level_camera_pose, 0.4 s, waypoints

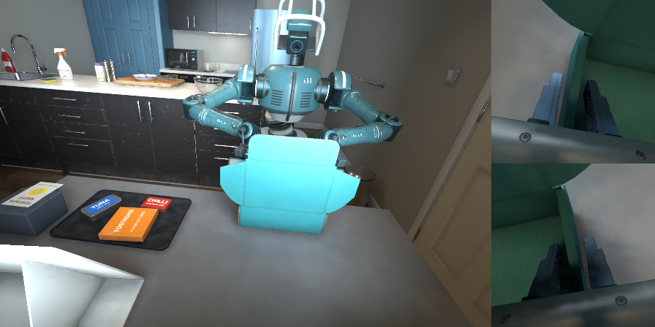R 13 419 579, -6 84 -54, -100 -2 8, 26. L 250 419 549, -7 83 -55, -99 -1 10, 26. Base. Camera 477, 2 46 89, 100 -5 0
R503605395494584446400498508026 L563605387493583445401499510026 B500500500

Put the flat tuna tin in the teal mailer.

R501587400495584445400498506026 L568587395493583444401499510026
